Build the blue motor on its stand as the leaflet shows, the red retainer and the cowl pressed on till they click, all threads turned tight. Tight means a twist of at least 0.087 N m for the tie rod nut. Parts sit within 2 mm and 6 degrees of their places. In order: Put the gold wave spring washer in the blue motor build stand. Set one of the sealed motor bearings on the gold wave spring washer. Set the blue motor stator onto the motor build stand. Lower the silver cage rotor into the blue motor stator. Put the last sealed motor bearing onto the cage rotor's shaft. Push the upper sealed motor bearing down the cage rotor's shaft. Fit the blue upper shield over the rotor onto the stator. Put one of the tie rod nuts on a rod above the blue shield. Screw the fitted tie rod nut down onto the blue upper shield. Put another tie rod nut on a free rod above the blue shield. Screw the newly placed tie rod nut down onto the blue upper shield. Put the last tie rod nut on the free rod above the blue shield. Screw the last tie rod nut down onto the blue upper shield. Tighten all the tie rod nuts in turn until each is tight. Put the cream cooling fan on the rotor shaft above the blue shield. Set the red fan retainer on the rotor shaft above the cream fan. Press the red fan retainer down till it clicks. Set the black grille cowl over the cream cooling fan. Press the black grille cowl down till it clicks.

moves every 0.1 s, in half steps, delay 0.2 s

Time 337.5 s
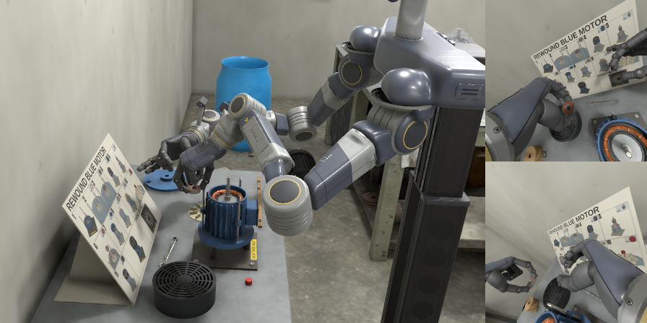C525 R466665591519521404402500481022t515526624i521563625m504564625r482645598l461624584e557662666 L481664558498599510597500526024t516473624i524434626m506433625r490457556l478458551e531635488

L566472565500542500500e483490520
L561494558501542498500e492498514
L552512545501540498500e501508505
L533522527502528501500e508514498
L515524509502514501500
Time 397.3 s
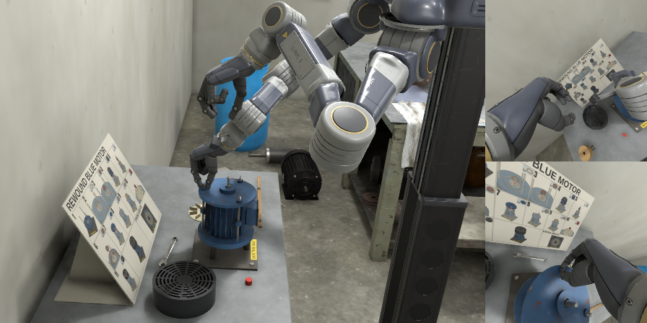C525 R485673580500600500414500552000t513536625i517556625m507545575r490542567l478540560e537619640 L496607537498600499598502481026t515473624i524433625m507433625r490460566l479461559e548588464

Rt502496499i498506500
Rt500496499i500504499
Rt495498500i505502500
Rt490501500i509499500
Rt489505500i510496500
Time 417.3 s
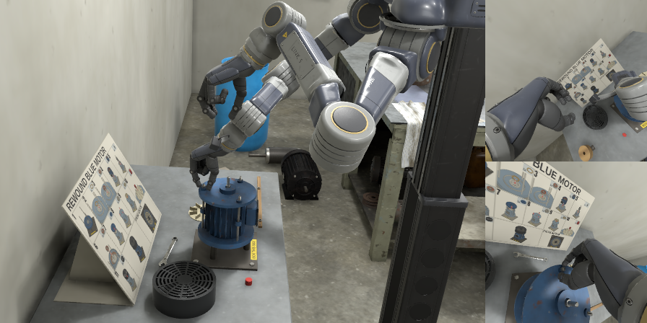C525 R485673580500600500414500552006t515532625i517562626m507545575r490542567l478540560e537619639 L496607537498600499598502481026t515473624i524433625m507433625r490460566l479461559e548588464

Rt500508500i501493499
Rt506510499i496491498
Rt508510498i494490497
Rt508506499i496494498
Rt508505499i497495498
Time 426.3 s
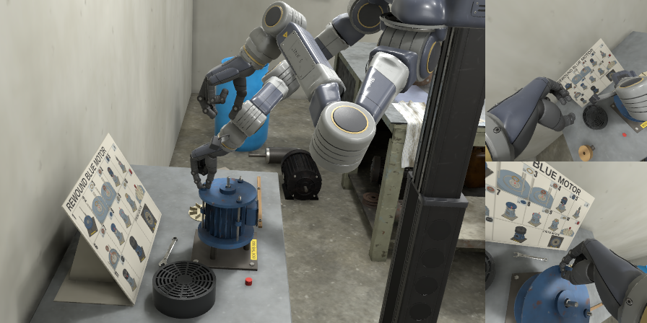C525 R485673580500600500414500552000t509538625i522555626m507545575r490542567l478540560e537619639 L496607537498600499598502481026t515473624i524433625m507433625r490460566l479461559e548588465

Rt502506499i500496498
Rt498500499i502501499
Rt497497500i504504500
Rt498496500i502505500
Rt502495500i498505500
Rt506495500i493504500
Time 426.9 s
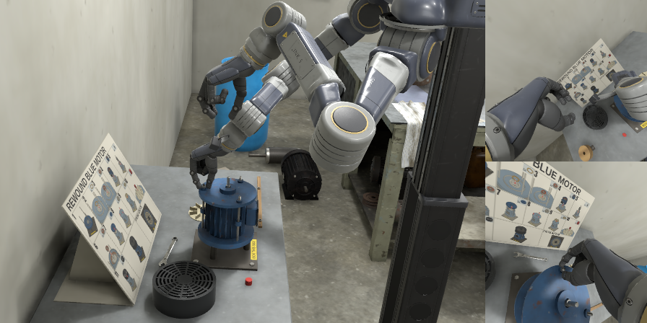C525 R485673580500600500414500552000t506537625i525557625m507545575r490542567l478540560e537619639 L496607537498600499598502481026t515473624i524433625m507433625r490460566l479461559e548588464

Rt509496500i492503500
Rt499500500i501500500
Rt501500500i498501500m500499500r500499500
Rt502499499i497501500m499499500l500499500
Rt505500499i496501500r500499499
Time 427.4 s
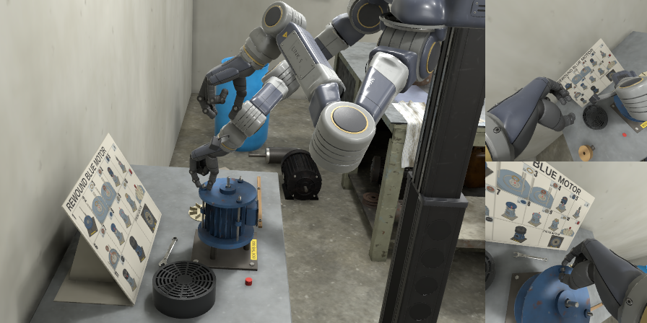C525 R485673580500600500414500552006t511532625i520561625m507545575r490542567l478540560e537619639 L496607537498600499598502481026t515473624i524433625m507433625r490460566l479461559e548588464

R501484505500502500500t503497500i497502500
R501462510500506500500i499502500
R498456534500520500500e491488511
R493466570500536500500e500494523
R492484595500546500500e514504532
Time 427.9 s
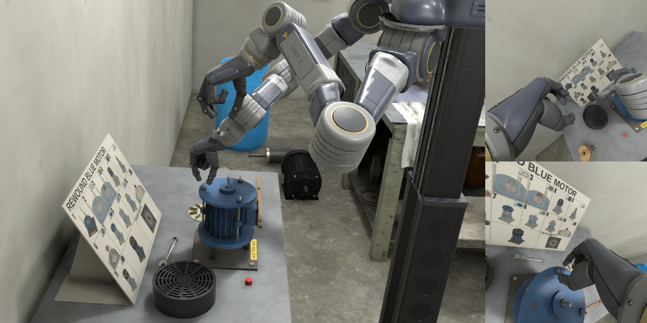C525 R485668581500600500417500555008t515530624i515563625m506544575r490541566l478539560e536618640 L496607537498600499598502481026t515473624i524433625m507433625r490460566l479461559e548588464

R497504606500548500500e523512535
R505516605500548500500e531516535
R512526605500550500500e535520530
R519532600500550500500e537520527
R527538595501550498500
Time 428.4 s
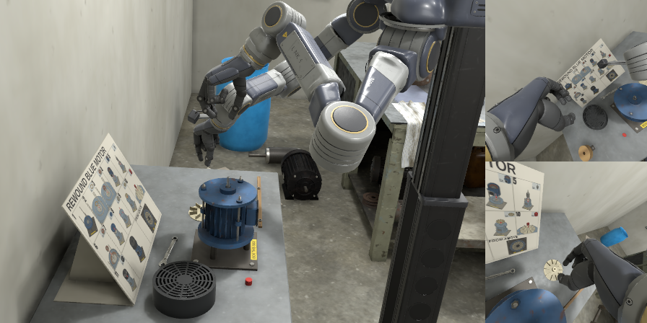C525 R484668607500600499448501585009t515530625i515564625m506544575r490541566l478539560e541620649 L496607537498600499598502481026t515473624i524433625m507433625r490460566l479461559e548588464

R533542592503552499500
R538546588502552501500
R545548585500552500500e544522512
R551548582500552500500e545520511
R559548577500554500500e546520504
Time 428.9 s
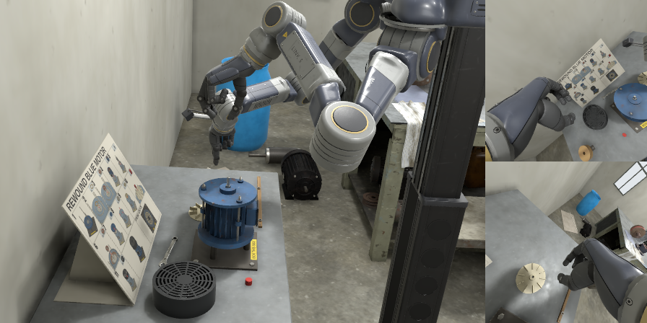C525 R492680633500600499495501600009t515530625i515564625m506544575r490541566l478539560e553627654 L496607537498600499598502481026t515473624i524433625m507433625r490460566l479461559e548588464

R564548573500554500500
R566546570503554499500
R569546567503556499500
R571548564501556498500
R574548560500558500500
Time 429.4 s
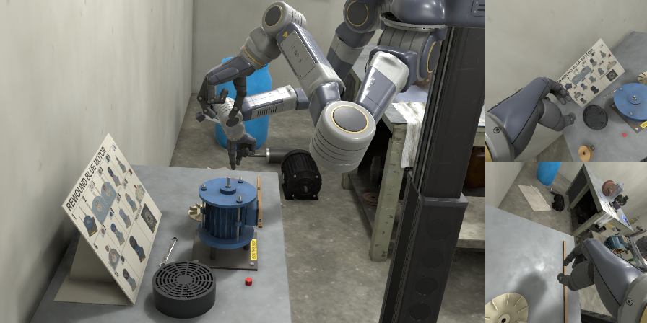C525 R508693654500600500545500589009t515530625i515564625m506544575r490541566l478539560e567632655 L496607537498600499598502481026t515473624i524433625m507433625r490460566l479461559e548588464

R569546553500556500500e529508494
R559546542500552500500e514502499
R541544529500540500500
R521540512500522500500
R505530503501508498500
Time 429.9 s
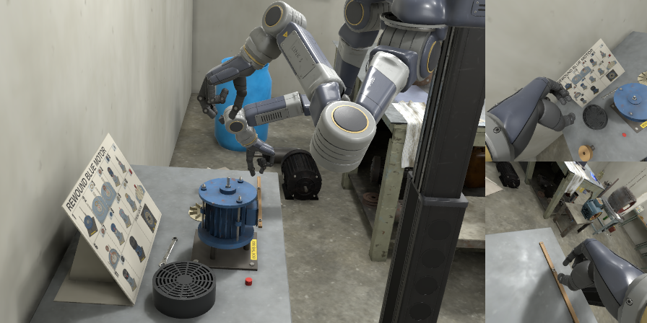C525 R526707668499600500584501555009t515530625i515564625m506544575r490541566l478539560e577636653 L497607537498600499598502481026t515473624i524433625m507433625r490460566l479461559e548588465

R500516500
R500506500500500500500
hold
hold
hold
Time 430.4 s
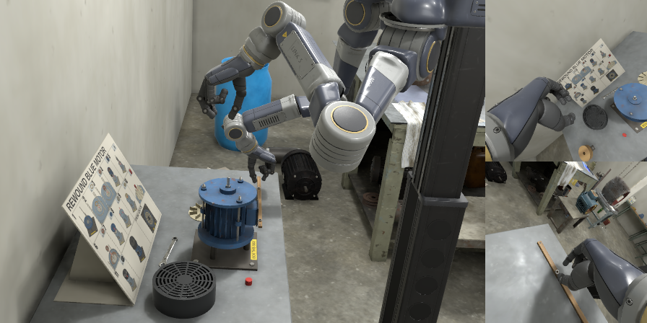C525 R527713669500600500587500549009t515530625i515564625m506544575r490541566l478539560e575635653 L496607537498600499598502481026t515473624i524433625m507433625r490460566l479461559e548588465

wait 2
R503500499
R501500498
hold
R503498499
hold
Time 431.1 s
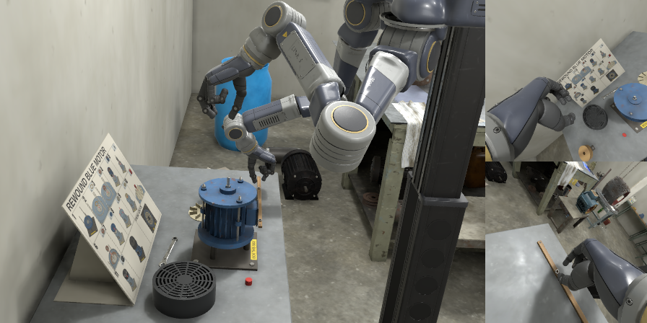C525 R527713669500600500587500549009t515530625i515564625m506544575r490541566l478539560e575635653 L496607537498600499598502481026t515473624i524433625m507433625r490460566l479461559e548588465

hold
R504516500
R506530501
R505530503502500501500
R503524502
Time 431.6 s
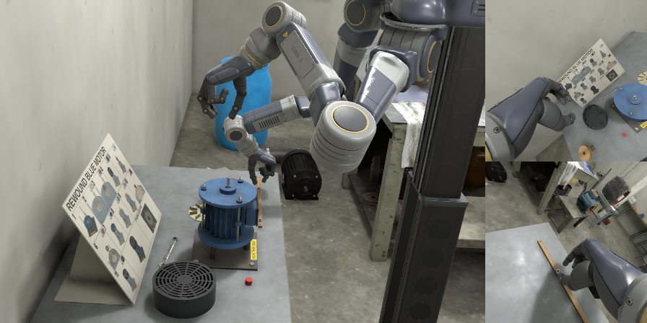C525 R527715669500600500587500549009t515530625i515564625m506544575r490541566l478539560e575635652 L496607537498600499598502481026t515473624i524433625m507433625r490460566l479461559e548588465

R504518500
R503510499
R502504501
hold
hold
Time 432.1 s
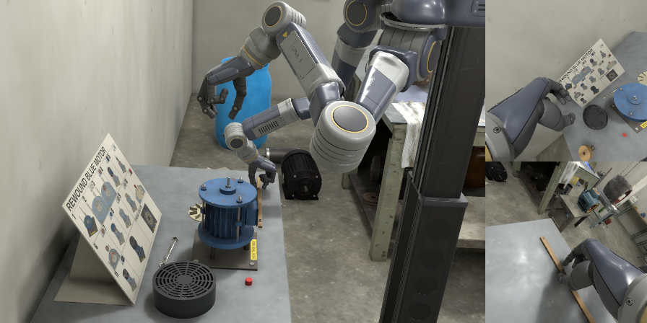C525 R528720669500600501587500549009t515530625i515564625m506544575r490541566l478539560e573635652 L496607537498600499598502481026t515473624i524433625m507433625r490460566l479461559e548588465

hold
Rt500506500i500496500
hold
Rt500506500i500495500
Rt500500499i501495500
Rt500503499i500499500
Rt500508498i501495498m500500499r500500499l501500499
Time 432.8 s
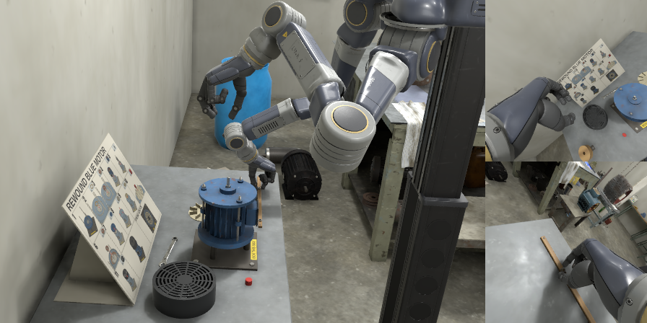C525 R527720669500600500587500549004t515533625i515560626m506544575r490541566l478539560e572635652 L496607537498600499598502481026t515473624i524433625m507433625r490460566l479461559e548588465

Rt501510498i501494498m500500497r500500497l501500497
Rt500506499i500497499
R503500499t500506498i501497499m500500497r500500497
Ri501496498m500500497r500500497l500500498
Rt500506498i501494498m500500497l500500498
Rm500500497r500500497l500500498
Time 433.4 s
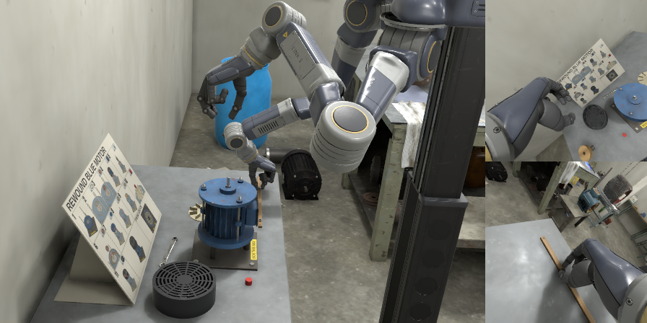C525 R527720669500600501587500549001t516536624i516558625m506544572r490541563l479539557e572635652 L496607537498600499598502481026t515473624i524433625m507433625r490460566l479461559e548588465

Rm500500497l500501498
Rm500500497r499501498
Rt500507498i501494498
Rt500509498i501493498m500500497r500501498l500501498
Rt500509497r500501498
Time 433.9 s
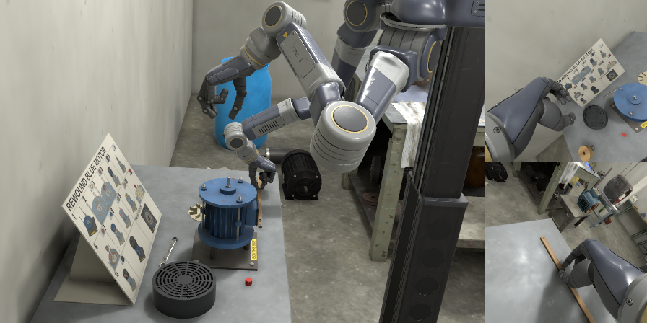C525 R527720669500600501587500549000t516536624i516558625m506544568r491540560l479540554e573635652 L496607537498600499598502481026t515473624i524433625m507433625r490460566l479461559e548588465

hold
Rt500510497i502492497m500500498r500501498l500501499
R503492499500498500500
R503472499500492500500
R495456497500478500500t500507498i500493498l500500499
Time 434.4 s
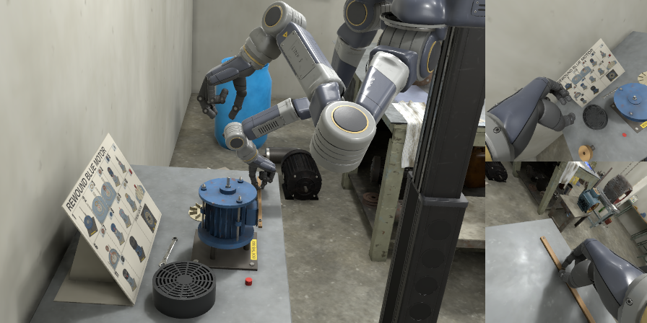C525 R527720669500600501587500549000t516537624i517557625m506545564r490542557l478542552e573635652 L496607537498600499598502481026t515473624i524433625m507433625r490460566l479461559e548588465

R480446490500460500500t501504499i500496499l501499500e521504503
R470442484500448500500t501505499i500495499m500500501r500500501l501499501e519502504
R465440481500444500500i501493498e517500503
R463440476500444500500t501507498i501492497e514500504
R465440472500442500500t501508497i501491497m500501500r499501499l500500499e512500507
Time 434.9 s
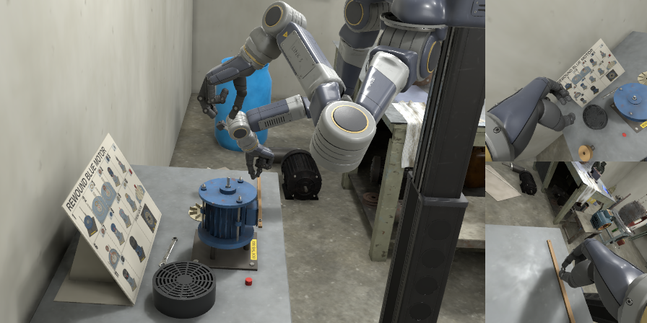C525 R523708667500600500570500571000t515537624i516558625m506544563r490542556l478541551e579636652 L497607537498600499598502481026t515473624i524433625m507433625r490460566l479461559e548588465

R466442471500442500500t501509497m500501499
R467444469500444500500
R470446468500444500500
R471448466499442502500t501507498i501493498e505492524
R473450463499442502500t501504499i501496499e502488532
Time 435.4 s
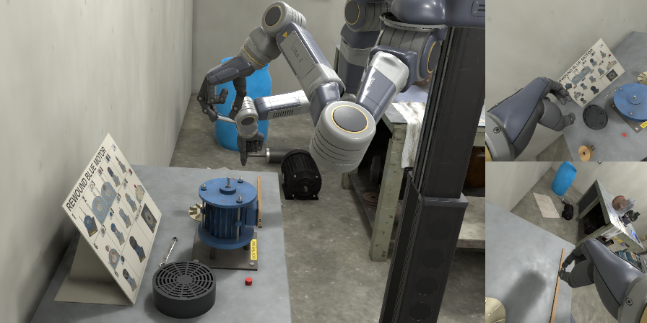C525 R512691658500600500518500598000t515537624i516558625m506545563r490543556l478541551e582636653 L496607537498600499598502481026t515473624i524433625m507433625r490460566l479461559e548588465

R476452462500442500500t501503499i500497499m500499502r500499502l501500502e499486532
R479454462500444500500m500499503r500499503e496484535
R481454458500444500500m500499504l501499503e492482537
R483456455499442502500e491480539
R484460456499442502500e489478538
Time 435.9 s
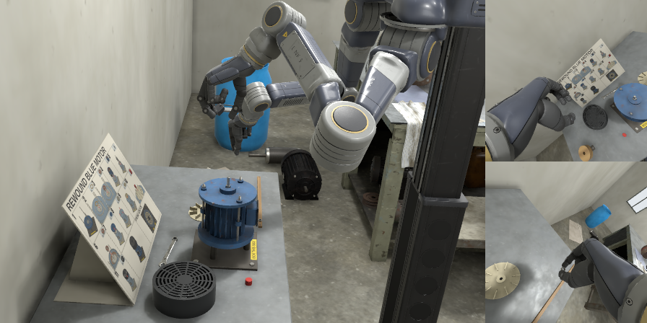C525 R505677648500600500463500593000t516537624i516558625m506544565r490542558l479541553e583633661 L496607537498600499598502481026t515473624i524433625m507433625r490460566l479461559e548588465

R487462455500444500500e487476537
R489462452500444500500e484474535
R492464451498444499500e484474535
R494468448498444499500e482474534
R495470446499442502500e479472532
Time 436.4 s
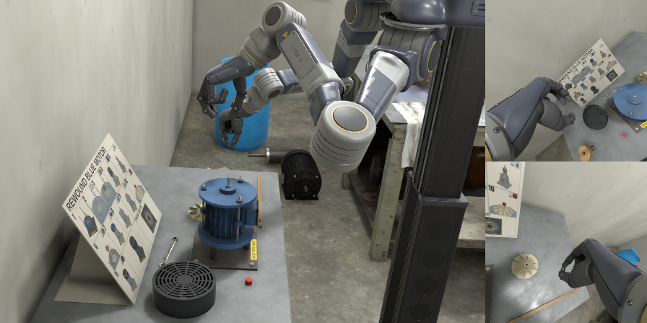C525 R501666634500600500420500560000t516537624i516558625m506544567r490542559l479540554e580627672 L496607537498600499598502481026t515473624i524433625m507433625r490460566l479461559e548588465

R498472445499442502500e477470531
R500474446500444500500i501495498r500499501e475470527
R502476443498444499500i500496499e470468524
R503478441497444501500e466468522
R504480442499442502500i500496499
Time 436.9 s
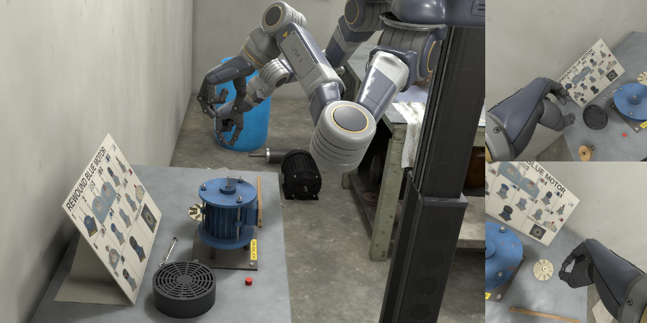C525 R499659619501600500400501509000t516536624i516558625m506544567r490541560l479540554e573619680 L496607537498600499598502481026t515473624i524433625m507433625r490460566l479461559e548588465

R505482440500442500500t500505499i501494498m500500499r500501499l500500499
R507486437498444499500t500506498i501493497r500501498l500501499
R509490438497444501500i501494498
R512492437499442502500t501507498m500500499l500501499e443458501
R512494437500442500500t501508498i501494498m500500498r500501498l500500499
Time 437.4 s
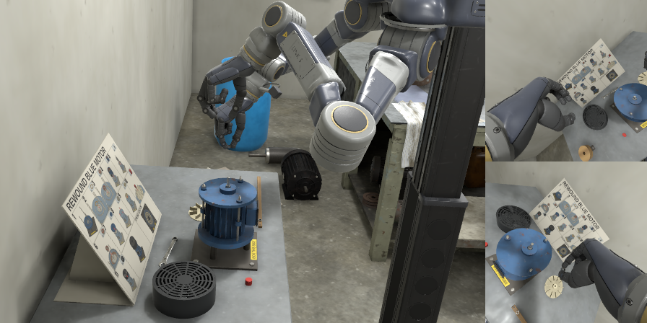C525 R501654602501600500410501456000t515536624i516557625m506544566r490542559l478541554e562609684 L496607537498600499598502481026t515473624i524433625m507433625r490460566l479461559e548588465

R513498435500444500500t501509498i501492498m500501497l500500498
R513502435498444499500i501491497r500501498
R513504435498442499500
R514508438499442502500t501509497l501501499
R515514439499444502500m500500499
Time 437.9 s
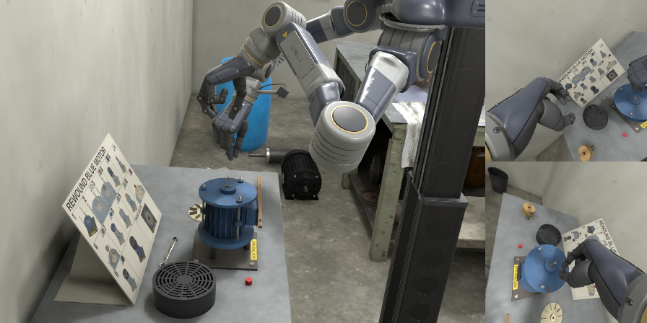C525 R503654584501600501447501415000t515537624i516557625m506545564r490543557l478541551e545599681 L496607537498600499598502481026t515473624i524433625m507433625r490460566l479461559e548588465

R515520444498444499500
R513524447498442499500
R512530456499444502500
R511536467499448502500e479518446
R507536481498460499500e486516457
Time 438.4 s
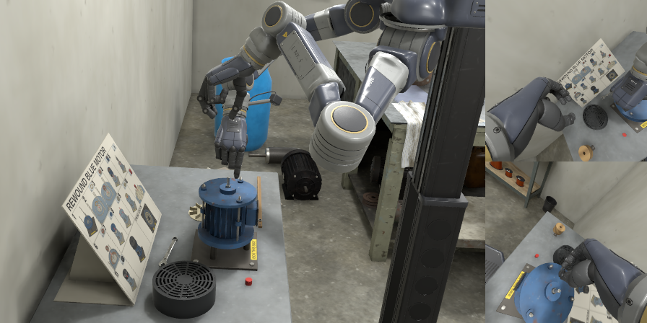C525 R506659570501600500494501400000t515537624i516557625m506545563r490543556l478542551e531596667 L496607537498600499598502481026t515473624i524433625m507433625r490460566l479461559e548588464

R504532493500478500500
R504524500499490502500
R502514504t501506498i501495498
R502506504t501503499i501497499m500499502r500499501l500499501 L503498502
Rm500499503r500499502l500499502
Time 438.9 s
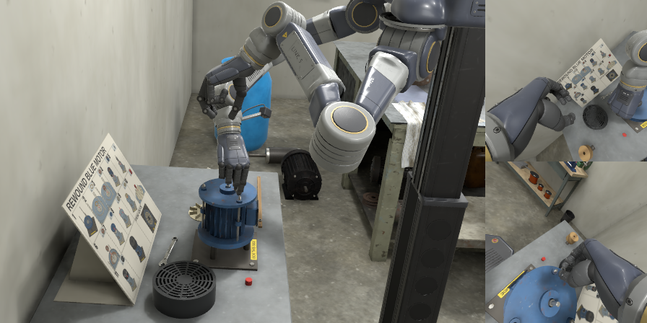C525 R507668564500600500524500403000t515537624i516557625m506545563r490543556l478542551e528600658 L496607537498600499598502481026t515473624i524433625m507433625r490460566l479461559e548588464

Rm500499504r500499503l500499503
hold
hold
hold
hold
R503500502
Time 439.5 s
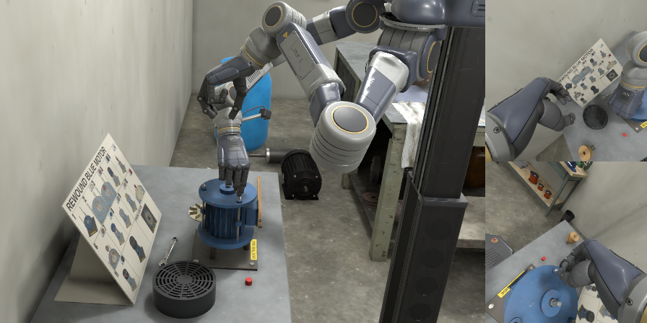C525 R507669565500600500524500403000t516536624i517558625m506544567r490542559l478541554e529601658 L496607537498600499598502481026t515473624i524433625m507433625r490460566l479461559e548588464

hold
R503498502
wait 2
R507504504
R511508504
R508508502
R503506502
hold
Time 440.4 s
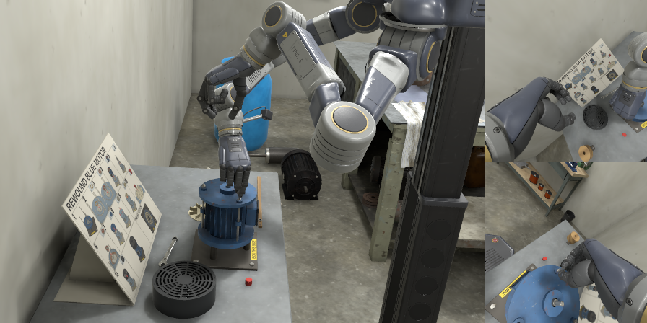C525 R508669565500600500524500403000t516536624i517558625m506544567r490542559l478541554e529601658 L496607537498600499598502481026t515473624i524433625m507433625r490460566l479461559e548588464

hold
R502500501
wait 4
R504500500
hold
R502502501
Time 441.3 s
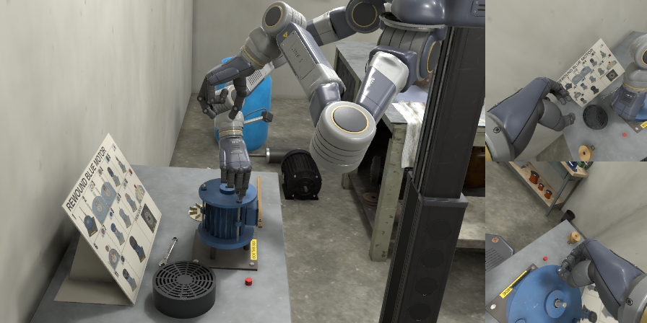C525 R508671565500600500524500403000t516536624i517558625m506544567r490542559l478541554e530602658 L496607537498600499598502481026t515473624i524433625m507433625r490460566l479461559e548588464

R502502501
R502502501
R503502502
R503504502
R502504501
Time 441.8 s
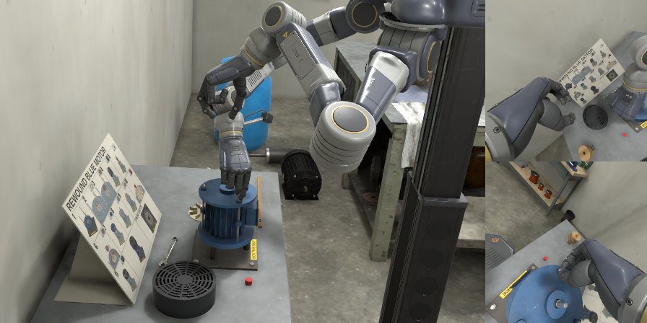C525 R509671565500600500524500403000t516536624i517558625m506544567r490542559l478541554e530602658 L496607537498600499598502481026t515473624i524433625m507433625r490460566l479461559e548588464

R502504501
hold
R503502502
hold
R502500501
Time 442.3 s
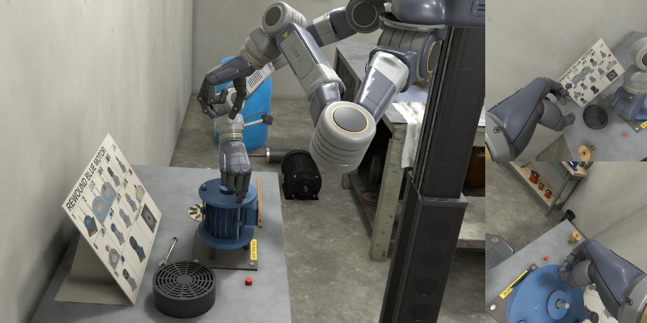C525 R509673565500600500524500403000t516536624i517558625m506544567r490542559l478541554e530603658 L496607537498600499598502481026t515473624i524433625m507433625r490460566l479461559e548588464

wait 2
Rt501508498i501492498m500500501
Rt500499499i500501499m500500502r500500502l500500501
Rt499495500i500505500m500500503l500500502
Rt497496500i503505500m500500503r500500503l500500503
Rt493499500i507502500
Rt490503500i509497500m500500502r500499502
